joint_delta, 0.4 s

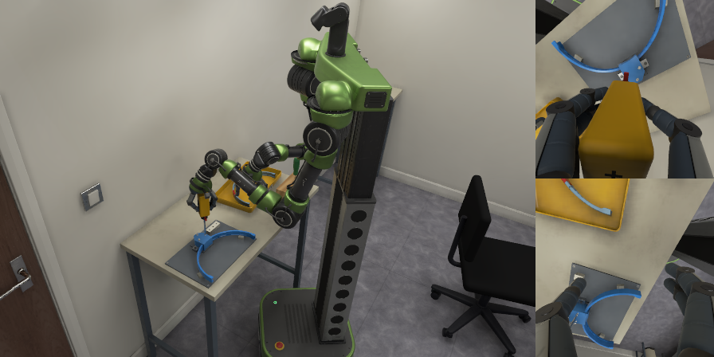R joints -37 -30 138 -29 -79 -134, 296 -124 1012, 0 0 -100, -98 19 0, 109, tips 0 -64 146, 12 63 147, -12 62 147. L joints -31 10 108 -27 -91 -137, 500 14 1052, -3 -4 -100, 95 32 -4, 35, tips 0 24 143, 12 -28 146, -12 -28 146. Torso joints 769. Base. Camera 365 1376 2132, -8 -82 -57, -100 7 4

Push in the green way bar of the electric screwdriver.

R501501501501498498500t500501500i500500500m500500500 L500496490500509504485t500464482i500535485m500534486 T499 B500500500
